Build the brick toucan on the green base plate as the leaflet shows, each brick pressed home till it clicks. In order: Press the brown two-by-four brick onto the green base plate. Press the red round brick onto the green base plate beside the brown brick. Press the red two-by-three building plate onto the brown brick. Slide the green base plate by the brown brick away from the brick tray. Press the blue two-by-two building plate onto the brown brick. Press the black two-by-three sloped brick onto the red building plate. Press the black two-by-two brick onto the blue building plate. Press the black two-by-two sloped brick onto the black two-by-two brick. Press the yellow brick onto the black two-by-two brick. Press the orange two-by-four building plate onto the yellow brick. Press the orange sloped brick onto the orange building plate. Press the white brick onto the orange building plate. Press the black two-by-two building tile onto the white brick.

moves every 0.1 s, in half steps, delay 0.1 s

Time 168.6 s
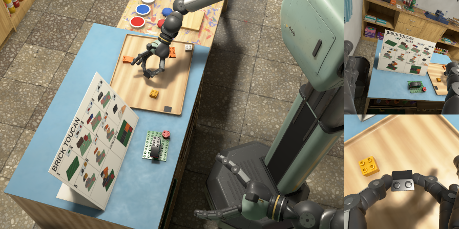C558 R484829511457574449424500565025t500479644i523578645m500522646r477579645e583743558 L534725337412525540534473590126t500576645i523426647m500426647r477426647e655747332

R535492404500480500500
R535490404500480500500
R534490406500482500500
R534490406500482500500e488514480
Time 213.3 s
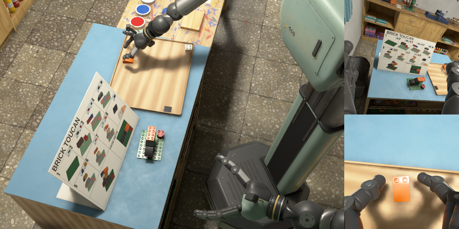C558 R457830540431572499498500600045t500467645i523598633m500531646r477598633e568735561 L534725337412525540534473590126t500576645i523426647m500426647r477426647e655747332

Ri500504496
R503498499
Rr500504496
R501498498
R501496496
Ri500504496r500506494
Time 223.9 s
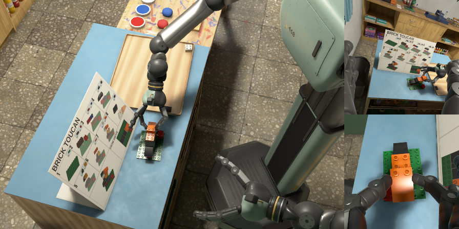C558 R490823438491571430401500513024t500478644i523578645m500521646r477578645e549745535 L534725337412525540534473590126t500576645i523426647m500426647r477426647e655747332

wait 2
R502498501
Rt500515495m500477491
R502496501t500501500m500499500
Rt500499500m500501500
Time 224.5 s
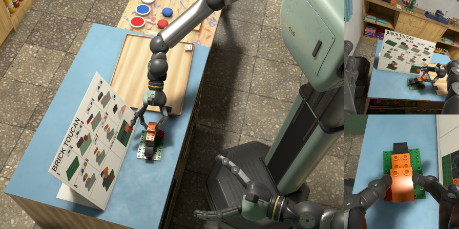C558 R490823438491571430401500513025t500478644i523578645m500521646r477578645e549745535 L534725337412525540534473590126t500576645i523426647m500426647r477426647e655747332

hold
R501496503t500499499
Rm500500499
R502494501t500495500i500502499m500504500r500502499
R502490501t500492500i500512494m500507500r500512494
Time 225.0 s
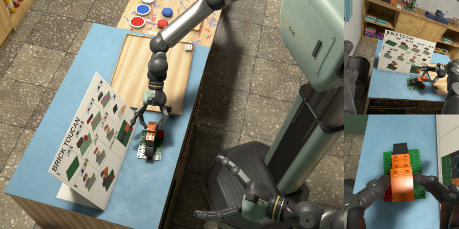C558 R490822438491571430401500513030t500476644i523578645m500523646r477578645e549745536 L534725337412525540534473590126t500576645i523426647m500426647r477426647e655747332

R501482503t500493501i500514492r500517491
R503474503i500514492r500514492
R508470518500502500500i500513491r500513491
R515470544500508500500i500511492r500509493
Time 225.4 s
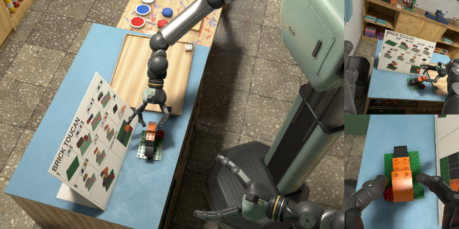C558 R490819438491571430401500513042t500469645i523591638m500530646r477592637e549744537 L534725337412525540534473590126t500576645i523426647m500426647r477426647e655747332

R526478572500516500500i500508494r500507494
R537496594502526501500
R541508606502534501500r500502498
R540512608499536502500i500502498r500504496e574456580
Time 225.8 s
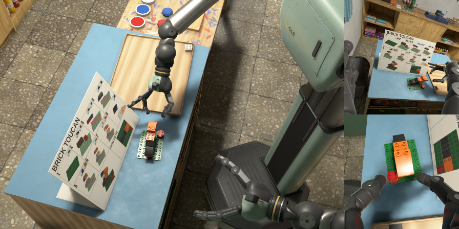C558 R495815452483572433403500525044t500468645i523601630m500530646r477600632e559739551 L534725337412525541534473590126t500576645i523426647m500426647r477426647e655747332

R538514607501536503500r500504496e566448573
R538514607502538501500
R540514603502538501500r500503498
R541514606502536501500
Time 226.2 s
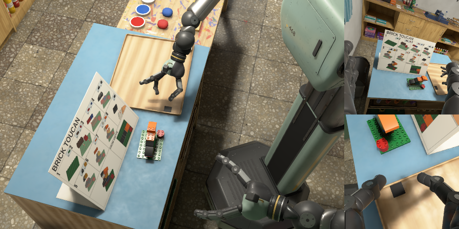C558 R503818476465573441413499550044t500468645i523601631m500530646r477600632e573729567 L534725337412525540534473590126t500576645i523426647m500426647r477426647e655747332

R541514606502536501500r500503497
R538512602502536501500
R540512603502536501500r500501499
R539514605502538501500
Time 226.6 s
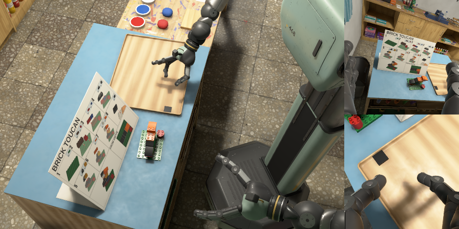C558 R510821499451574453430498571044t500468645i523601631m500530646r477602629e583717576 L534725337412525540534473590126t500576645i523426647m500426647r477426647e655747332

R538514607502538501500e526464516
R539514605502538501500
R538514607503538499500
R541514606503538499500
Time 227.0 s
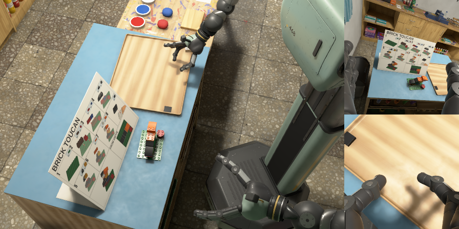C558 R518824522440574469452498588044t500468645i523601631m500530646r477603629e589709580 L534725337412525540534473590126t500576645i523426647m500426647r477426647e655747332

R539512605504536501500
R539514605504536501500
R534512595503534499500e530496501
R531512581501530498500e522498500
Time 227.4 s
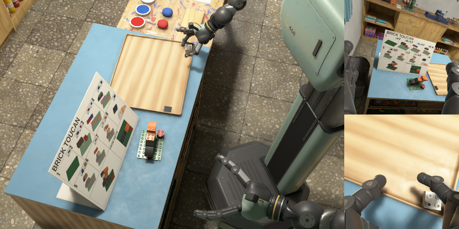C558 R526827545435575488478496597044t500468645i523601631m500530646r477603629e597706581 L534725337412525540534473590126t500576645i523426647m500426647r477426647e655747332

R521514562502522501500e520506497
R513518537502512501500
R508516518
hold
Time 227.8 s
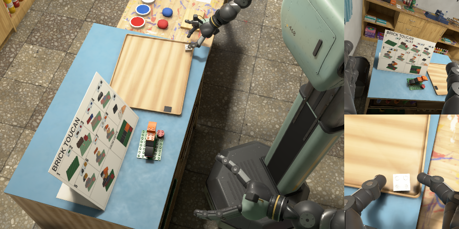C558 R530830559434575499494496600044t500468645i523601631m500530646r477603629e601707580 L534725337412525540534473590126t500576645i523426647m500426647r477426647e655747332

R504500501
hold
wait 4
R501500498
hold
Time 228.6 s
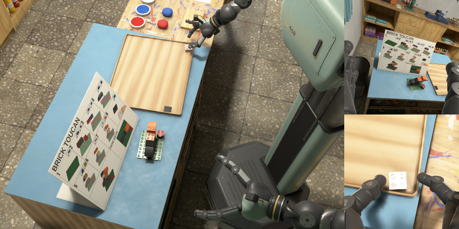C558 R531831560434575499494496600044t500468645i523601631m500530646r477603629e601707580 L534725337412525540534473590126t500576645i523426647m500426647r477426647e655747332

R503498499
hold
R501500498t500501500i500502498m500499500
R500512496500502500500t500502500i500501499m500497500r500499501
R499526491t500507498i500499500m500490498r500496503
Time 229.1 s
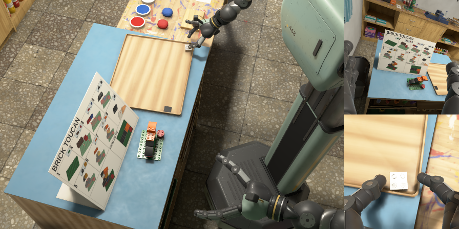C558 R531831560434575499494496600044t500468645i523601631m500530646r477603629e602708580 L534725337412525540534473590126t500576645i523426647m500426647r477426647e655747332

R498532493500502500500t500501500i500502498m500500501r500500501
R500532496i500504496m500501501r500501499
R501526496i500503498m500504501
R503516499i500503498
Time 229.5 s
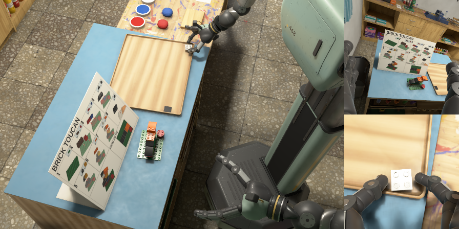C558 R530839558434575500496496600039t500471645i523599632m500527647r477602630e605715577 L534725337412525540534473590126t500576645i523426647m500426647r477426647e655747332

R502508501i500503497
R502502501
Ri500502498
Ri500504497
Rt500502500i500503497m500498500
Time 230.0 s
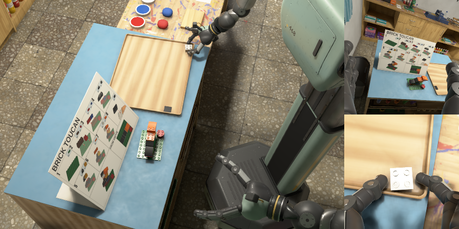C558 R530840558434576500496496600040t500470645i523600632m500528646r477602629e605717576 L534725337412525540534473590126t500576645i523426647m500426647r477426647e655747332

Rt500505500i500502498m500495500
hold
Rt500505500m500495500
Rt500505500m500495500
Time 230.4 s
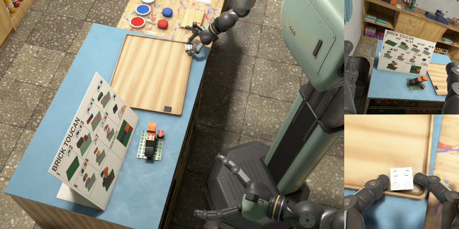C558 R530840558434576500496496600034t500473645i523602629m500525646r477602629e605717576 L534725337412525540534473590126t500576645i523426647m500426647r477426647e655747332

Rt500505500m500495500
Rt500503499m500495499
Rt500510496i500496504m500483494r500496503
Rt500518493i500494505m500472488r500494505
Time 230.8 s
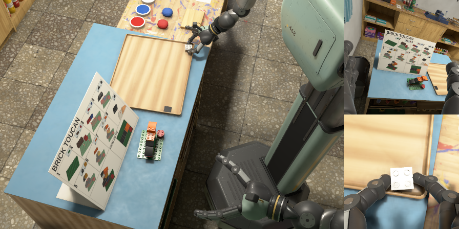C558 R530840558434575500496496600028t500477645i523602629m500522647r477602629e605717576 L534725337412525540534473590126t500576645i523426647m500426647r477426647e655747332

Rt500520492i500494505m500469486r500494505
Rt500521492i500494505m500469486r500494505
R500492500i500494505r500494505
R500484500i500493505r500493505
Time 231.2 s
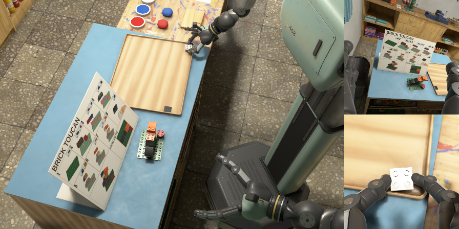C558 R530840558434576500496496600025t500478644i523597634m500521646r477596634e605717576 L534725337412525540534473590126t500576645i523426647m500426647r477426647e655747332

R503474499i500494504r500493504
R504468500r500493504
R502460501i500495503r500493504e483460517
R500458500i500495503r500493504e478458517
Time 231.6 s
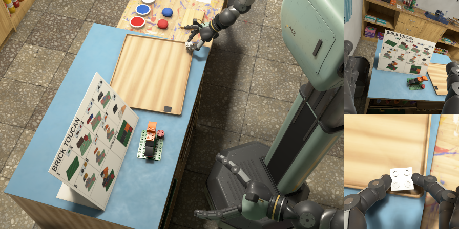C558 R531834558435576500495496600025t500478644i523589640m500521646r477587640e604713578 L534725337412525540534473590126t500576645i523426647m500426647r477426647e655747332

R500472500i500495503r500493504e486474509
Re497492503
Ri500497501r500496502
hold
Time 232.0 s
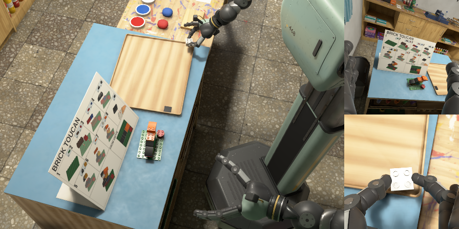C558 R530830558435576500496496600025t500478644i523584642m500521646r477580644e601707580 L534725337412525540534473590126t500576645i523426647m500426647r477426647e655747332

R500498496
R493496478500494500500i500496502
R487492456500486500500
R477486431500478500500
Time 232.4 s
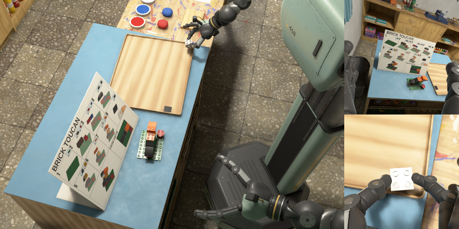C558 R529829555435576498492496600025t500478644i523581644m500521646r477578645e601707580 L534725337412525540534473590126t500576645i523426647m500426647r477426647e655747332

R472484412500472500500
R469482402500468500500e464504499
R469482398500466500500e463508496
R466482395499466502500e465514495
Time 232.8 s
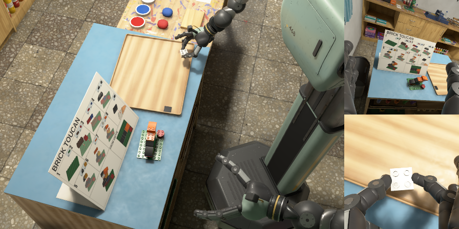C558 R523826536436576485471495596025t500478644i523578645m500521646r477578645e596708580 L534725337412525540534473590126t500576645i523426647m500426647r477426647e655747332

R467482397498466499500e471518493
R467480397498466499500e469520490
R469482398500466500500e471526487
R467482397500466500500
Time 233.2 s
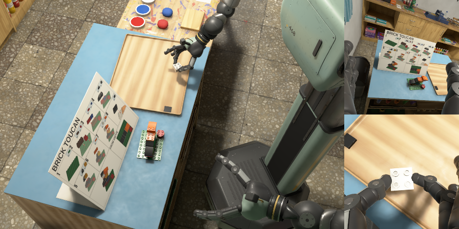C558 R516823512442575469448495586025t500478644i523578645m500521646r477578645e589712578 L534725337412525540534473590126t500576645i523426647m500426647r477426647e655747332

R467480397498468499500
R468480395498466499500
R467482397500466500500
R465482396500466500500
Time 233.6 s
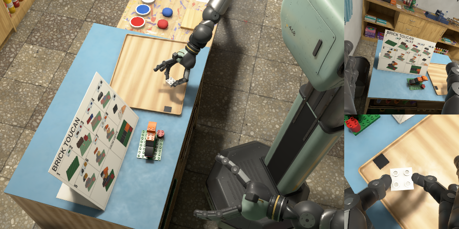C558 R508819489451575456429495570025t500478644i523578645m500521646r477578645e583721574 L534725337412525540534473590126t500576645i523426647m500426647r477426647e655747332

R467480397501466498500
R466480395499466497500
R465480396498466499500
R465480396500466500500
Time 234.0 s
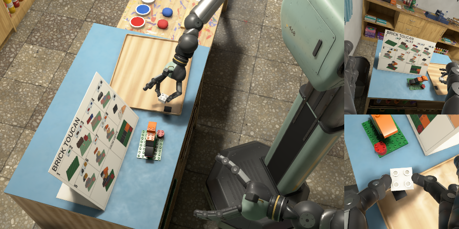C558 R501815466464575445414496550025t500478644i523578645m500521646r477578645e573733564 L534725337412525540534473590126t500576645i523426647m500426647r477426647e655747332

R467480397500466500500
R467482397500466500500
R465482396500468500500
R472488412501472498500
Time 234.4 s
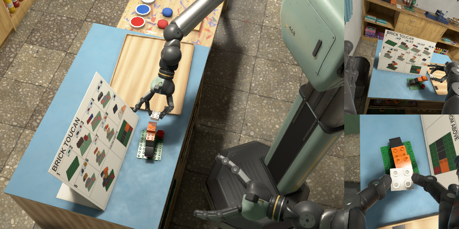C558 R493812443479575438404495527025t500478644i523578645m500521646r477578645e559742547 L534725337412525540534473590126t500576645i523426647m500426647r477426647e655747332

R478496429500478500500e440506432
R486508458500488500500
R495514481500494500500
R501510496
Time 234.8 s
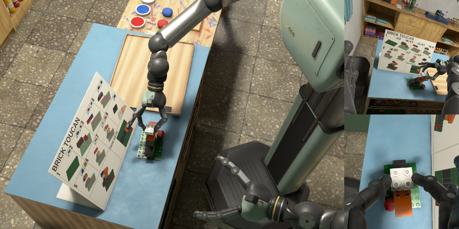C558 R489812430488575436401495513025t500478644i523578645m500521646r477578645e547745533 L534725337412525540534473590126t500576645i523426647m500426647r477426647e655747332

hold
hold
hold
hold
hold
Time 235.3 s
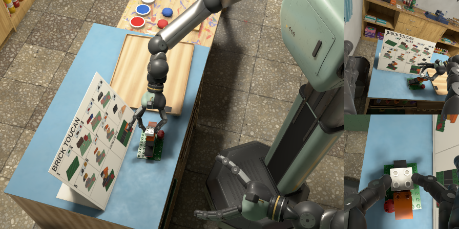C558 R489813430488575435401495513025t500478644i523578645m500521646r477578645e547745532 L534725337412525540534473590126t500576645i523426647m500426647r477426647e655747332

R501498503
hold
R501498503
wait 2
R501506503
R501516503
R504520501
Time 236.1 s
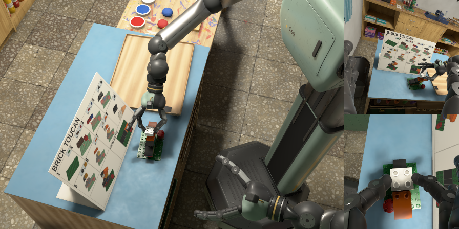C558 R489814430488575435401495513025t500478644i523578645m500521646r477578645e547745532 L534725337412525540534473590126t500576645i523426647m500426647r477426647e655747332

R504518501
R503518503
R502516505
R502512505
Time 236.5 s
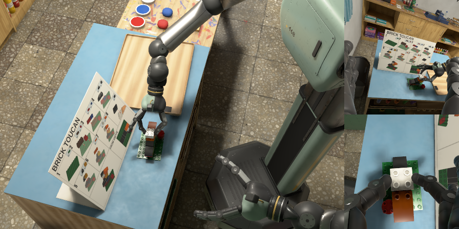C558 R489819430488575435401495513025t500478644i523578645m500521646r477578645e547746530 L534725337412525540534473590126t500576645i523426647m500426647r477426647e655747332

R501508503
R502508501
R502506501
R502504501
